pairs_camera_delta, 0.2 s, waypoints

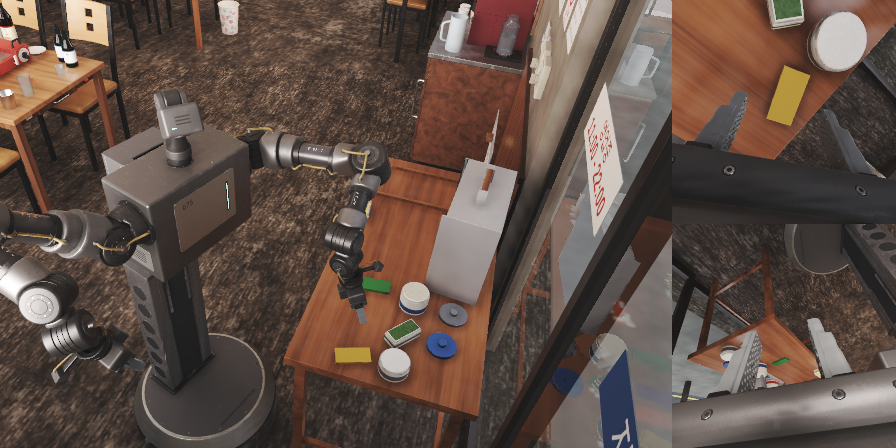R -448 293 1170, 19 44 88, -82 -42 39, 46. L 69 252 1580, 20 75 63, 19 60 -78, 70. Base. Camera 1411, 7 -75 -66

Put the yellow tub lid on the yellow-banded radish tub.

R: position x=+0 y=+0 z=+0 rotation rx=+0.1 ry=+0.0 rz=+0.0 | L: position x=-13 y=+51 z=+20 rotation rx=+2.6 ry=+6.0 rz=-1.3 | base forward=+0 left=+0 turn_left=+0.0
